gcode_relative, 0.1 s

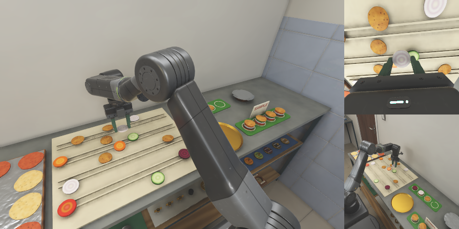R 665 166 78, -12 0 -99, 0 -100 0, 50. Base. Camera 46 276 601, 69 -41 -60, -49 -87 3

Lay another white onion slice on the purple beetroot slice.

G91 G1 X0.5 Y-23.1 Z-0.1 A0.1 B-0.9 C0.0 S48.2
